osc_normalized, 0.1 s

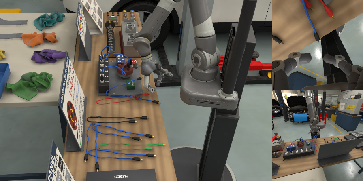R 298 28 101, -35 12 -93, -42 -91 4, 28, tips 0 -27 158, 30 124 157, 0 24 160, -30 125 157. Base. Camera 198 1501 1171, 11 -79 -60, -99 -17 3

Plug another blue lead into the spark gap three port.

[-0.005, 0.004, -0.024, 0.000, 0.000, 0.000, 0.64, 0.000, 0.000, 0.000, 0.000, 0.000, 0.000, 0.000, 0.000, 0.000, 0.000, 0.000, 0.000, 0.000, 0.000, 0.000]
